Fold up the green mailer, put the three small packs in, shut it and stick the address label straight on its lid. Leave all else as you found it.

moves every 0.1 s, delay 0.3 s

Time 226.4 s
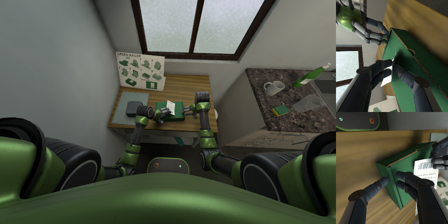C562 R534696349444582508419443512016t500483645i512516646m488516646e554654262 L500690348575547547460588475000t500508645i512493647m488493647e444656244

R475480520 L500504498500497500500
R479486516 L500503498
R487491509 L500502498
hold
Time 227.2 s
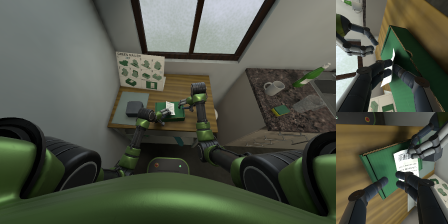C563 R526685357444582508419443512015t500483645i512516646m488516646e552652271 L500691347571547552462588472000t500508645i512493647m488493647e443656240

R471503522
R459504532
R455505534
R459506528
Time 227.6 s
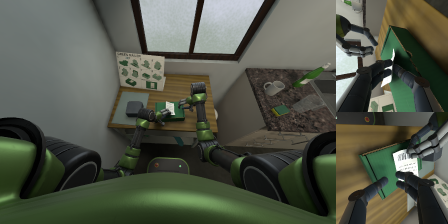C562 R525685357444582508419443512015t500483645i512516646m488516646e552651272 L500691347571547552462588472000t500508645i512493647m488493647e443656240

R466507520
R478505511
R489503505
R496507501
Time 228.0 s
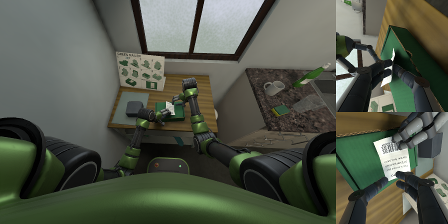C563 R513687367444582508419443512015t500483645i512516646m488516646e547647282 L500691347571547552462588472000t500508645i512493647m488493647e443656240

R499512500
R500516499
R500518499
R500513499
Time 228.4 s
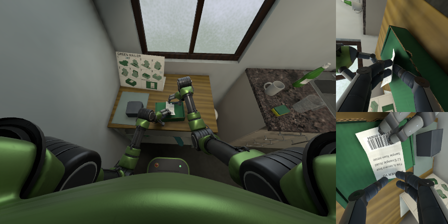C563 R507689370444582508419443512015t500483645i512516646m488516646e545646285 L500691347571547552462588472000t500508645i512493647m488493647e443656240

Rt500499500
hold
Rt500494502
R498502499
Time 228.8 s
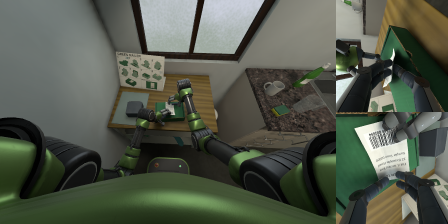C562 R507693371443582508419443512012t500487644i512516646m488516646e545646284 L500691347571547552462588472000t500508645i512493647m488493647e443656240

R495500499t500492503
R493499500t500491503
R491497500t500491503
R490493500t500491503
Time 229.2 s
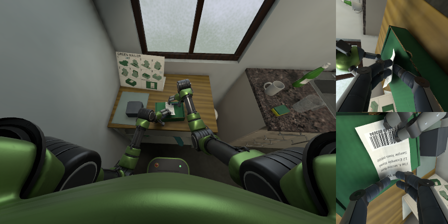C562 R507694371444582508419443512010t500488643i512516646m488516646e545646285 L500691347571547552462588472000t500508645i512493647m488493647e443656241

R490488498500500501500t500491503
R497488490501500504500t500493503
R506491480501500507500
R515494472502500509500t500503499
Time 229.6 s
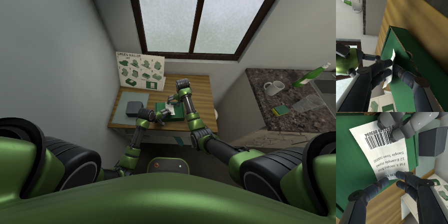C562 R505693371444582509419443512015t500484645i512516646m488516646e544645285 L500691347571547552462588472000t500508645i512493647m488493646e443656240

R518496468502499510500t500506498
R514498476501499508500
R508500485
R503504494
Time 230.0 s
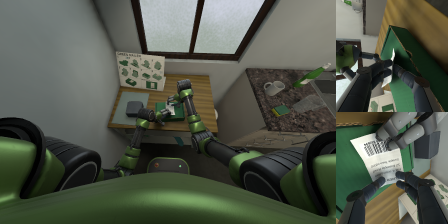C563 R506690366439579509422439512022t500477647i512516646m488516646e546648280 L500691347571547552462588472000t500508645i512493647m488493646e443656240

R501510498500500501500
R500514499
R500515499
R501511498
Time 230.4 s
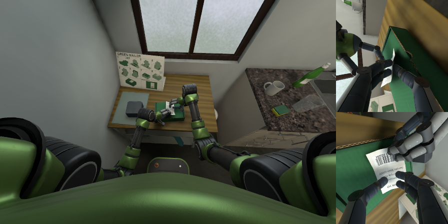C562 R509690361434575510426433511016t500482645i512516646m488516646e549651274 L500691347571547552462588472000t500508645i512493647m488493646e443656240

hold
Rt500496502
Rt500494502
Rt500492503
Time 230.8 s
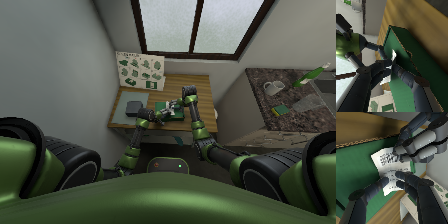C562 R509694361434574510426433511012t500487644i512516646m488516646e549651273 L500691347571547552462588472000t500508645i512493647m488493646e443656240

Rt500491503
Rt500490503
Rt500489504
Rt500488504 L500499499501499500500
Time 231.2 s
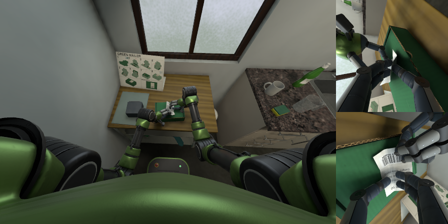C562 R509694361434574510426433511010t500489643i512516646m488516646e549651273 L500691347571547552462588472000t500508646i512493647m488493646e443656241

Rt500487504 L501499498501497500500
Rt500486504 L503499496500494500500
Rt500485504 L504499495500492500500
Rt500484505 L505499495500491499500
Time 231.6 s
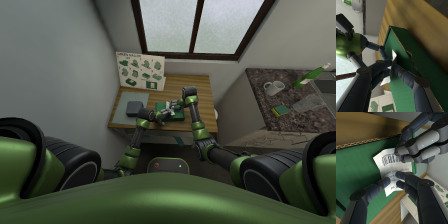C562 R509694361434574510426433511011t500488644i512516646m488516646e549651273 L500691347571547553462588472000t500508646i512493647m488493646e443656241

Rt500483505 L504499496500493499500
Rt500483505
Rt500483504
Rt500482504 L500499499500499500500
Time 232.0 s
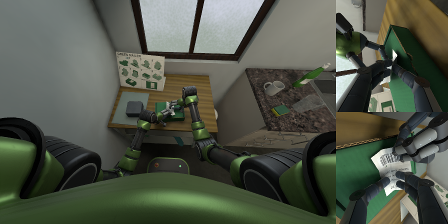C562 R509694361434574510426433511012t500487644i512516646m488516646e549651273 L501692347567547558464588469000t500508646i512493647m488493646e442656239

R499505499
Rt500482504
Rt500481504
Lt500501500i500499500m500499500
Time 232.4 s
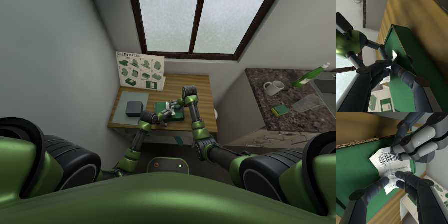C562 R509693361434574510426433510013t500486645i512516646m488516646e549651274 L502691346565547560466588468000t500508646i512493647m488493646e441656238

Lt500499500
Rt500481504 Lt500499500
Rt500480504 Lt500499500i500499500m500499500
hold
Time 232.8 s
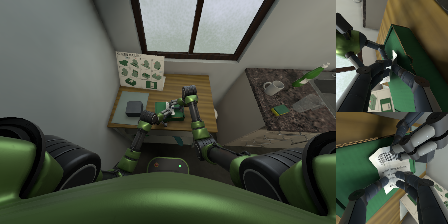C562 R509693362434574510426433510014t500485645i512516646m488516646e549651274 L502691346565547560466588468000t500509646i512493647m488493646e441656238

Li500499500m500499500
hold
Li500499500m500499500
Rt500480504
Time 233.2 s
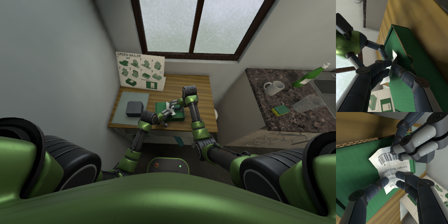C562 R509693362434574510426433510015t500484645i512516646m488516646e549651274 L502691347565547560466588468000t500509646i512492647m488492646e441656238

Li500499500m500499500
Rt500479504
Rt500479505 Li500499500m500499500
hold
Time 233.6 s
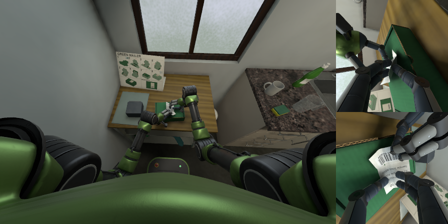C562 R509693362434574510426433510015t500484645i512516646m488516646e549651274 L502691347565547560466588468001t500509646i512491647m488491646e441656238

Rt500479505 Li500499500m500499500
R500507498
Rt500479504 Li500499500m500499500
hold
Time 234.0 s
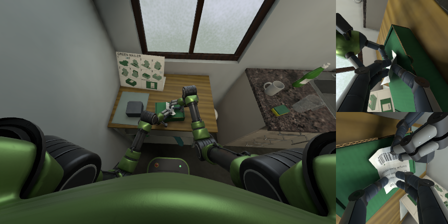C562 R509693362434574510426433510015t500484645i512516646m488516646e549651274 L502691347565547560466588468001t500509646i512490647m488490646e441656238

L500500500i500499500m500499500
L500500501
Li500499500m500499500
Rt500478504
Li500499500m500499500
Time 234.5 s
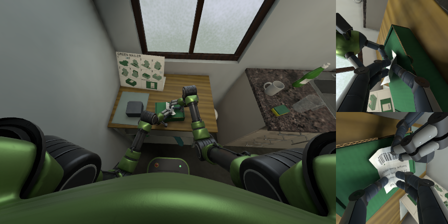C562 R509693362434574510426433510015t500483646i512516646m488516646e549651274 L502691347565547560466588468002t500509646i512489647m488489647e441656238

hold
Li500499500m500499500
hold
Li500499500m500499500
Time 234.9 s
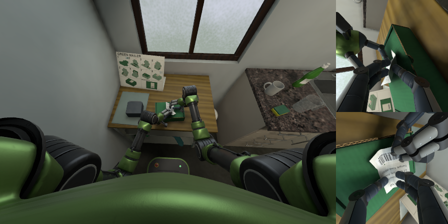C562 R509693362434574510426433510015t500483646i512516646m488516646e549651274 L502691347565547560466588468003t500508646i512488647m488488647e441656239

hold
Li500499500m500499500
hold
Li500499500m500499500
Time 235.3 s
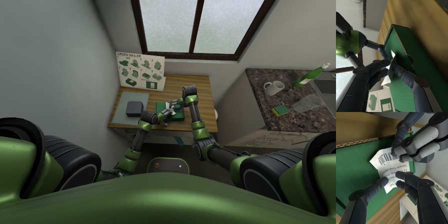C562 R509693362434574510426433510015t500483646i512516646m488516646e549651274 L502691347565547560466588468003t500508646i512487647m488488647e441656239

hold
Li500499500m500499500
hold
Li500499500m500499500
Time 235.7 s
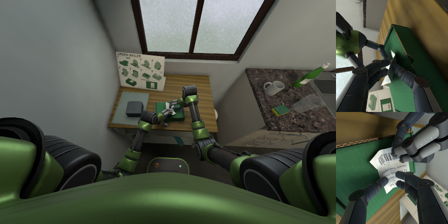C562 R509693362434574510426433510015t500483646i512516646m488516646e549651274 L502691347565547560466588468004t500508646i512487647m488487647e441656239

hold
Rt500477503 Li500499500m500499500
hold
Li500499500m500499500
hold
Li500499500
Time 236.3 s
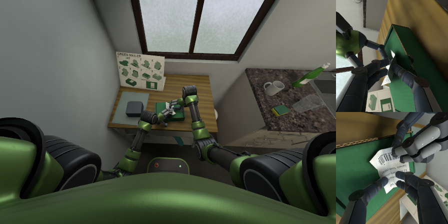C562 R509693362434574510426433510016t500483645i512516646m488516646e549651274 L502691347565547560466588468006t500508646i512485647m488485647e441656239

Rt500479504 Lm500499500
hold
Li500499500
Lm500499500
hold
Li500499500
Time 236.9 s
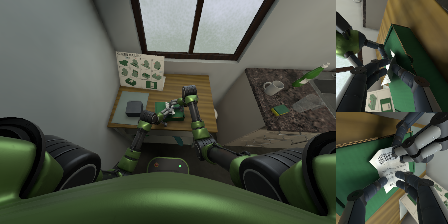C562 R509693362434574510426433510016t500482645i512516646m488516646e549651274 L502691347565547560466588468007t500508646i512484647m488484647e441656239

Rt500479505 Lm500499500
Rt500480505
Li500491501m500491501
Li500484501m500484501
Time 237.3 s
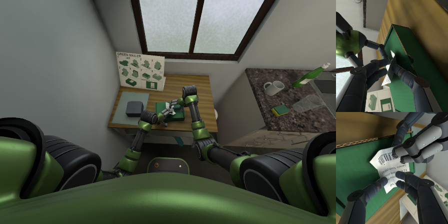C562 R509693362434574510426433510016t500482645i512516646m488516646e549651274 L502691347565547560466588468008t500508646i512483647m488483647e441656239

Li500484500m500484500
Li500484500m500484500
Li500489499m500489499
hold
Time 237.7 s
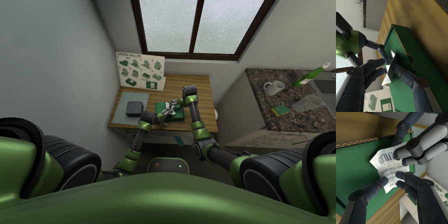C562 R509693362434574510426433510016t500483646i512516646m488516646e549651274 L502691347565547560466588468017t500508646i512474648m488474648e441656239

hold
hold
hold
hold
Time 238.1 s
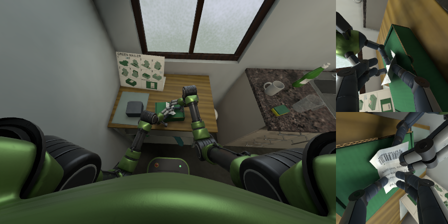C562 R509693362434574510426433510016t500483646i512516646m488516646e549651274 L502691347565547560466588468030t500508646i512461647m488461647e441656239

hold
Rt500479504
hold
hold
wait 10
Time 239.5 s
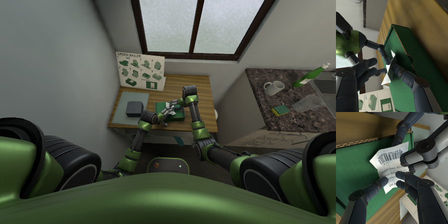C562 R509693362434574510426433510016t500483646i512516646m488516646e549651274 L502691347565547560466588468031t500508646i512460647m488460647e441656239

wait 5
Rt500479503
hold
hold
hold
Rt500479504 L498500497
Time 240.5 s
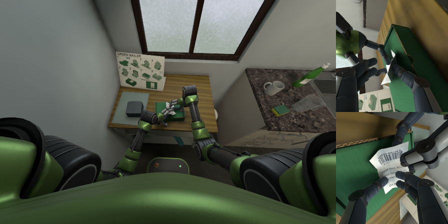C562 R509693362434574510426433510016t500483645i512516646m488516646e549651274 L502691347565547560466588468031t500508646i512460647m488460647e441656239

L496500495
hold
L497500497
hold
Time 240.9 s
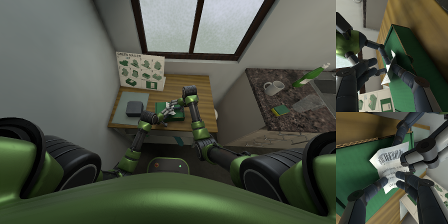C562 R509693362434574510426433510016t500483645i512516646m488516646e549651274 L502691347565547560466588468031t500509646i512460647m488460647e441656238

Li500499500m500499500
hold
hold
Rt500479505
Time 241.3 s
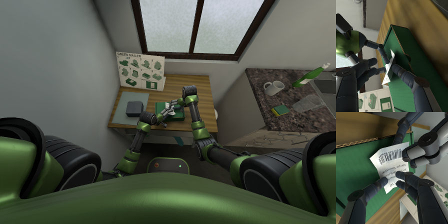C562 R509693362434574510426433510016t500483645i512516646m488516646e549651274 L501691346565547560466588468031t500508646i512460647m488460647e441656237

hold
hold
Rt500480504
Rt500480504
